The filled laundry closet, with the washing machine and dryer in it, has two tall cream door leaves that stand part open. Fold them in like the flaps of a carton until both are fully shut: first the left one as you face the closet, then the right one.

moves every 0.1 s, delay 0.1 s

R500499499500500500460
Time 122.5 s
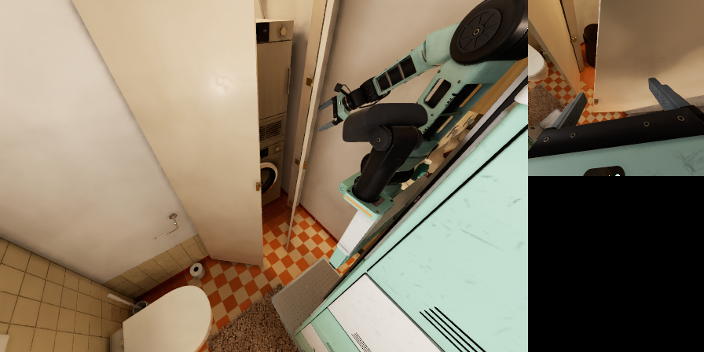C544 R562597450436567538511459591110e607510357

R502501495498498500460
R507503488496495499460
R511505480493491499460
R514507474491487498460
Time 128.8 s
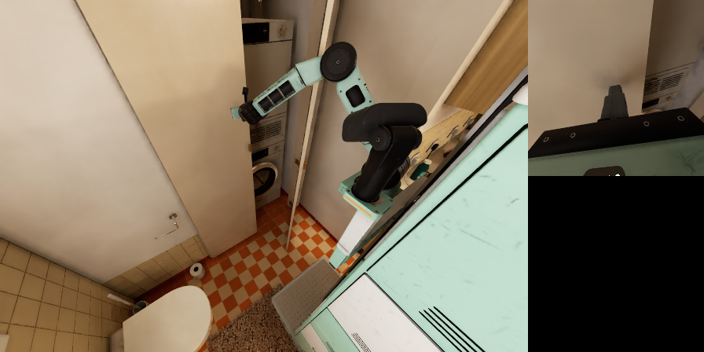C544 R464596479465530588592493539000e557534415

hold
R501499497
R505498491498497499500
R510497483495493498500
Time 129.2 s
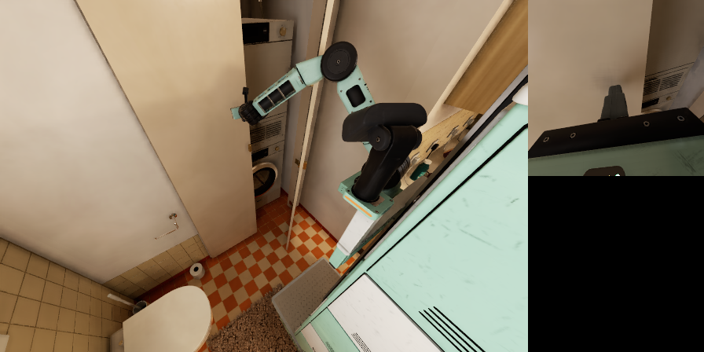C544 R465596477464531588591493540000e558533414

R516497476492488497500
R519498470491486496500
R522498467491485495500
R523498464490484495500
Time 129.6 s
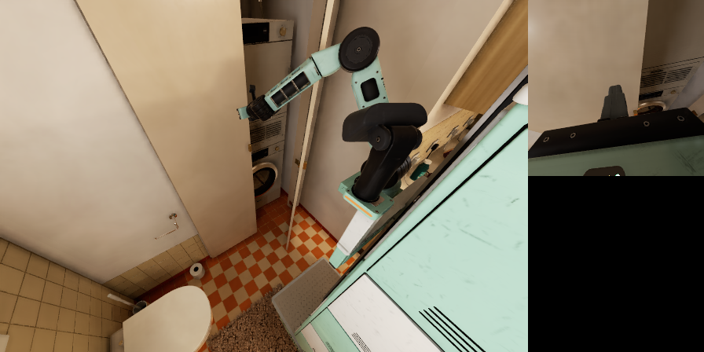C544 R472595466451543575582493557000e571523408

R525499463490483494500
R526499462491483494500
R526500462492483494500
R527500462492483494500
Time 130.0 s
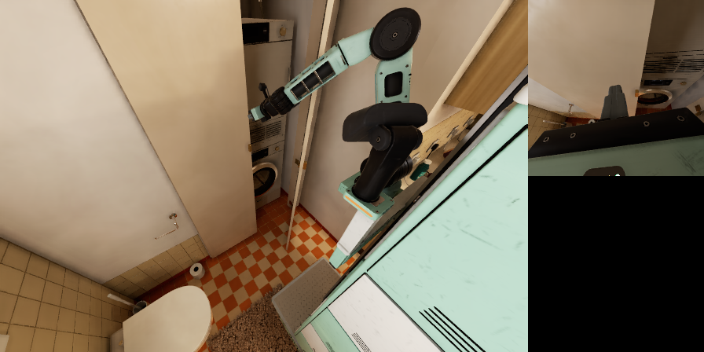C544 R481595453440555559568495574000e582516399

R529500463492482494500
R530500463493482495500
R532501462495481495500
R533502462495481496500
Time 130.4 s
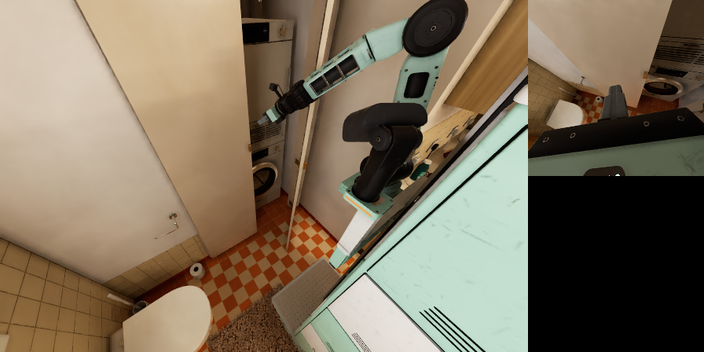C544 R494595438433565537547498588000e593510384

R533502463496481496500
R534503463496481497500
R535504464497480497500
R536503467497480498500
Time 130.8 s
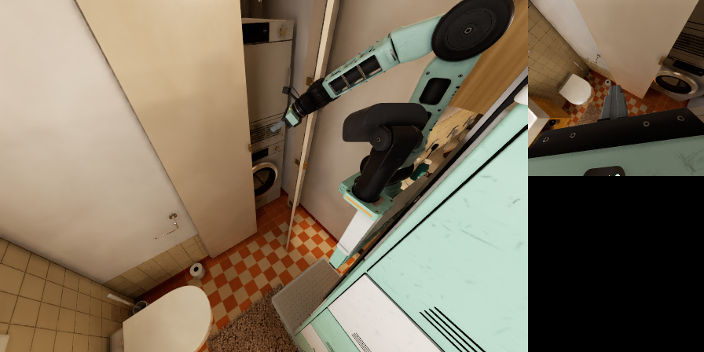C544 R508597424430570515521501598000e601509368

R538503469498480499500
R539503472498480500500
R540503478499480500500
R542502485500480501500
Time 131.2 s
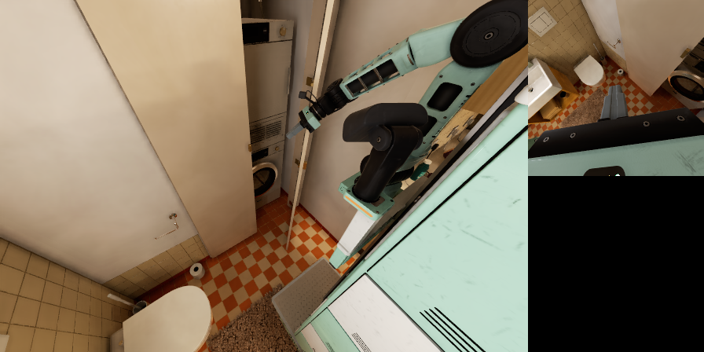C544 R526598411430570490490504599000e606510357

R547500493500482502500
R552497501500485502500
R552494513500493503500
R548493524499501504500
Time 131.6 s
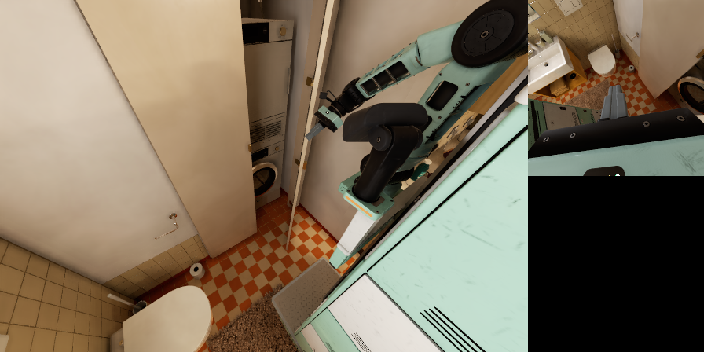C544 R546597411430568477471503596000e607510357

R541493537498508504500
R533494547498512504500
R526494554498514504500
R519495557499516504500
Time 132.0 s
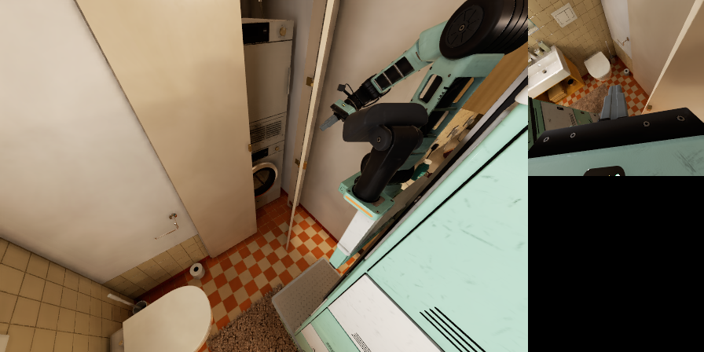C544 R560595429423562486485504599000e606509368

R510495557499517505500
R501495556499517506500
R492495547499514506500
R485496535500510505500
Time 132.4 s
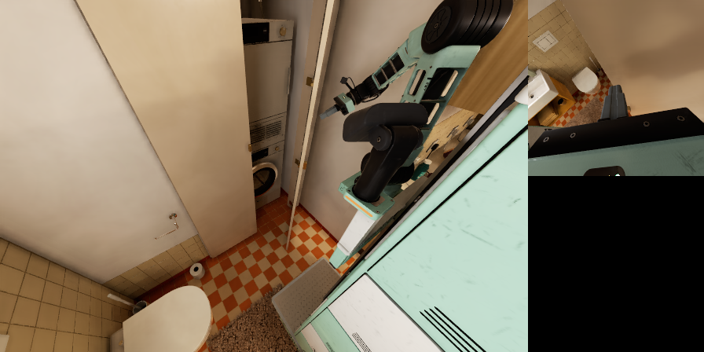C544 R561593451417556502506507600000e605509382

R479497523500507504500
R475499515500506504500
R467499511500505503500
R457499512500505503500
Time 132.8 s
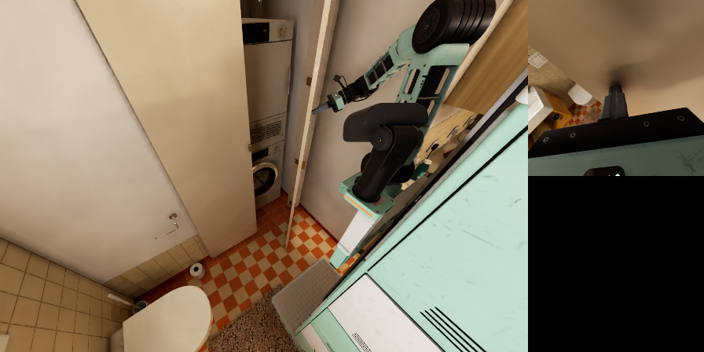C544 R553592458415552508514508599000e604510386

R450499516500506503500
R447499519500508504500
R446500523499509504500
R448499526499509504500
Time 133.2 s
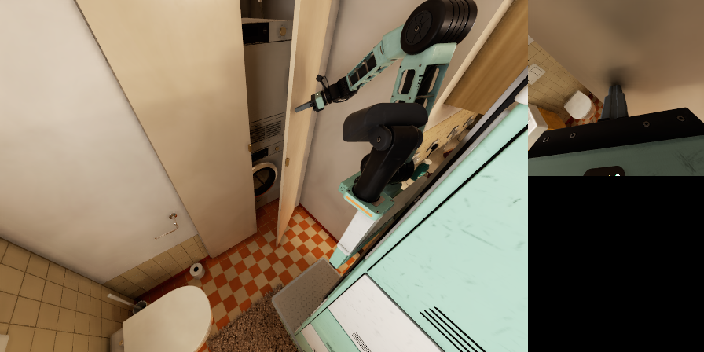C544 R530592467413547517524510597000e599511393

R450499529500509504500
R453499531500510504500
R456499531499510504500
R462499530499509503500
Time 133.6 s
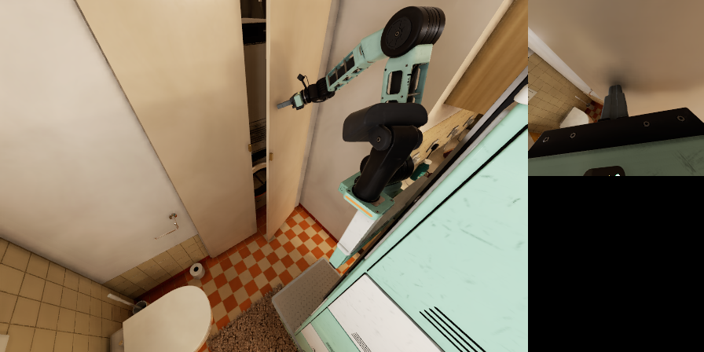C544 R512592477414543526534512593000e594514401

R469499527500508503500
R475499523500507502500
R482499518500505502500
R486498515500504502500
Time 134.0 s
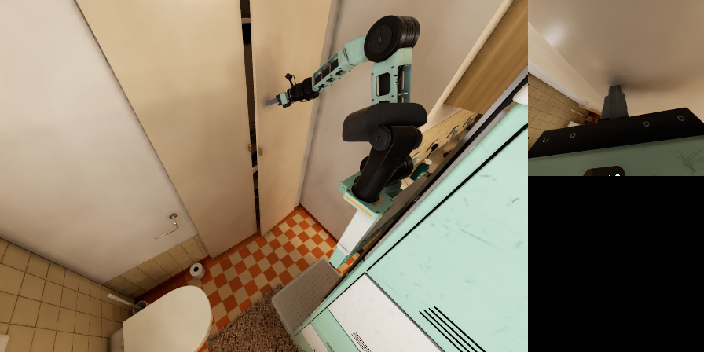C544 R499592489415541535544515589000e586519410

R489499513500504501500
R489499511500503501500
R489499511500503501500
R491499510500503501500
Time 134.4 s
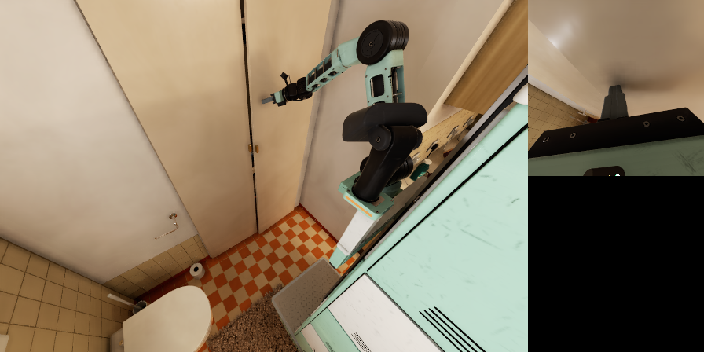C544 R494592495417539538547516587000e583521414

R495498506
hold
R500498499
hold
hold
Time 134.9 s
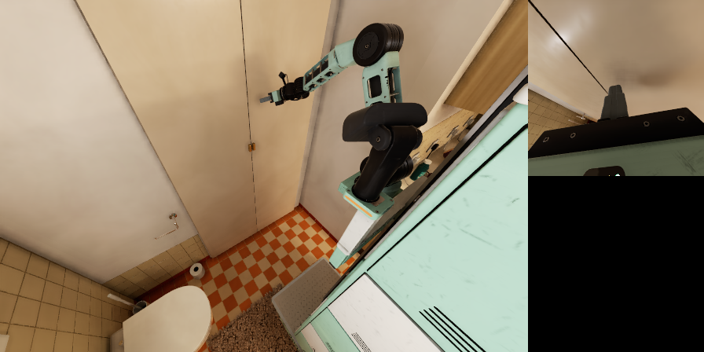C544 R492592496417539540549516586000e582522415

R509499485500500499540
R518500470499500498540
R525499460499500497540
R526500457498500496540
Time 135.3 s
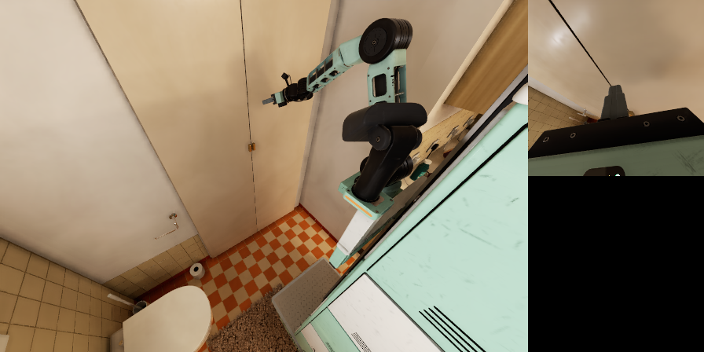C544 R499592487418541540549516586005e586518407

R527501456498500496540
R526501458498500496540
R523501463498500496540
R518500472499500497535
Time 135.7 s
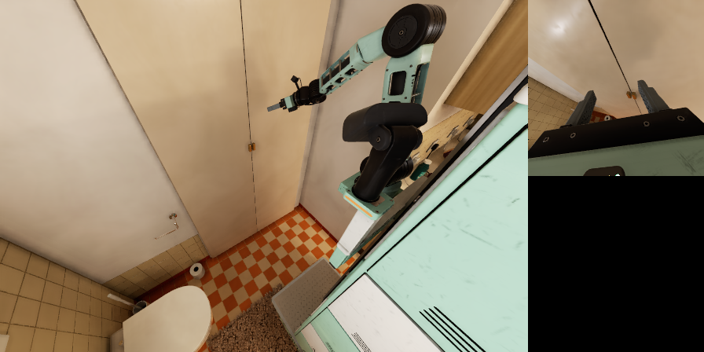C544 R510593471420547539550515585085e593512393

R510500483
hold
hold
hold
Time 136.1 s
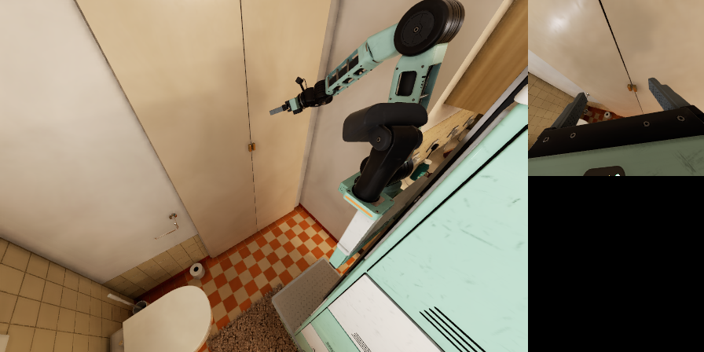C544 R512593467421548539551515585110e595511389

hold
hold
hold
hold
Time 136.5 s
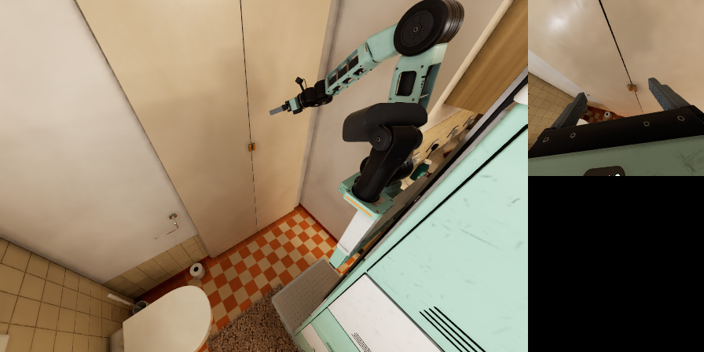C544 R512593467421548539551515585110e595511389

hold
hold
hold
hold
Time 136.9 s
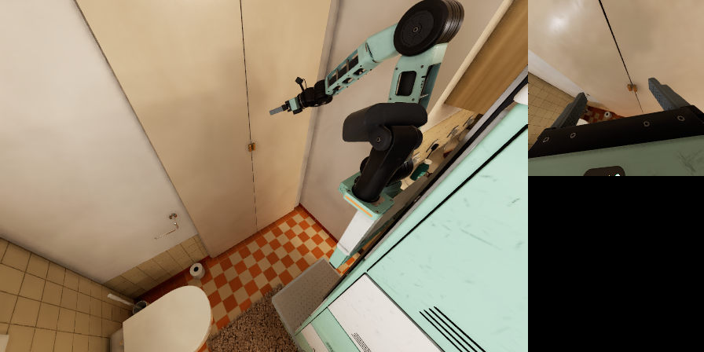C544 R512593467421548539551515585110e595511389

done
